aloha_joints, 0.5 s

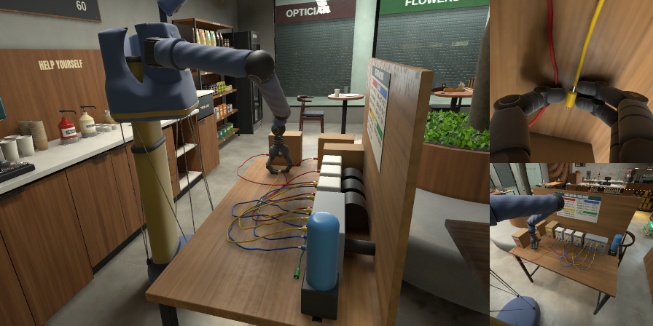R joints 83 34 -123 104 -51 -14 -21, 652 -158 3, 2 7 -100, -100 3 -2, 15, tips 0 -20 158, 15 18 160, -15 18 160. Torso joints 915. Base. Camera 543 -1743 637, -5 94 -34, 100 4 -5
[1.456, 0.588, -2.145, 1.821, -0.896, -0.238, -0.368, 0.10, 0.000, -0.020, 0.158, 0.015, 0.018, 0.160, -0.015, 0.018, 0.160, 0.915, 0.000, 0.000, 0.000]

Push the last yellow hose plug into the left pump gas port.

[1.451, 0.587, -2.147, 1.816, -0.896, -0.232, -0.370, 0.06, 0.000, -0.022, 0.158, 0.015, 0.011, 0.160, -0.015, 0.008, 0.160, 0.914, 0.000, 0.000, 0.000]
